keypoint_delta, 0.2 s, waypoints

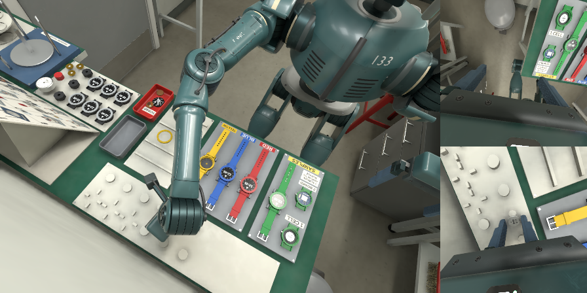R -89 610 124, -28 93 23, 60 -1 80, 31. L 428 443 132, 0 100 0, -86 0 51, 110. Base. Camera 622, 8 88 46, 100 -9 0

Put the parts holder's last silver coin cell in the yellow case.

R500500500506500508494500492
